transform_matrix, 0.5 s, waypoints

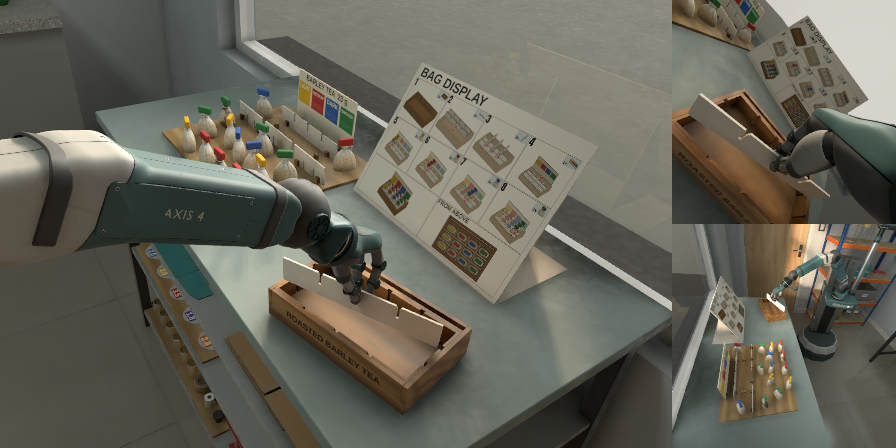R 353 -611 106, -4 -13 -99, 52 -85 9, 0, tips 15 38 125, 21 51 126, 5 54 124. Base. Camera -193 -347 642, 76 -31 -57, -35 -94 5
matrix: 0.850 0.525 -0.041 0.353 0.517 -0.847 -0.129 -0.611 -0.102 0.088 -0.991 0.106; gripper: 0.000; thumb: 0.015 0.038 0.125; index: 0.021 0.051 0.126; middle: 0.005 0.054 0.124
base: 0.000 0.000 0.000

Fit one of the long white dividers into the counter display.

matrix: 0.850 0.526 -0.039 0.353 0.518 -0.846 -0.128 -0.611 -0.100 0.088 -0.991 0.141; thumb: 0.016 0.049 0.122; index: 0.021 0.049 0.124; middle: 0.005 0.054 0.125
